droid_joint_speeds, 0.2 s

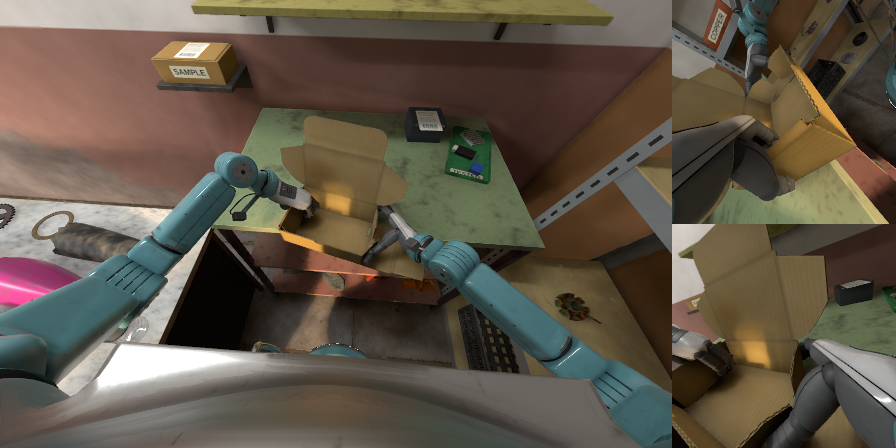R joints 15 35 -41 113 26 -32 77, 444 -50 834, 6 83 -55, 99 -11 -6, 96, tips 13 -36 106, 21 130 107, 4 131 108. L joints 37 27 -33 93 62 -73 -62, 506 129 821, 26 1 -97, -2 100 0, 15, tips 6 -30 123, 22 -57 122, 4 -63 123. Torso joints 297. Base. Head 4 57. Camera 142 5 1338, 54 4 -84, 7 -100 0

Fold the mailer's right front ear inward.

[-0.01, -0.01, 0.01, 0.00, -0.02, -0.01, 0.01, 0.00, 0.000, 0.000, 0.000, 0.000, 0.000, 0.000, 0.000, 0.000, 0.000, 0.00, 0.00, 0.00, 0.00, 0.00, 0.00, 0.00, 1.00, 0.002, -0.005, 0.001, 0.000, 0.000, 0.000, 0.000, 0.000, 0.000, 0.000, 0.000, 0.000, 0.00, 0.00, 0.00]
